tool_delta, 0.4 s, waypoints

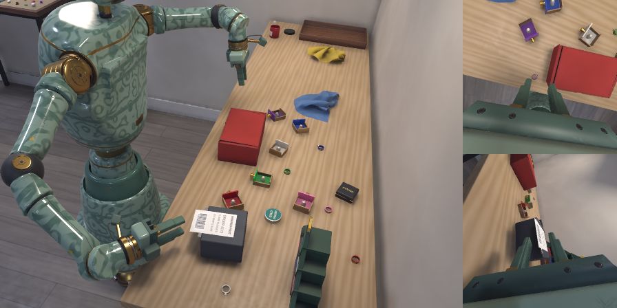R -102 768 622, 80 8 60, 10 -99 -1, 35. L 71 672 1234, 17 98 -5, -22 -1 -98, 34. Base. Camera 854, 3 64 77, 100 -4 0

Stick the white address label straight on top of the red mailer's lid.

R500495530498500498465 L500500500 B500500500
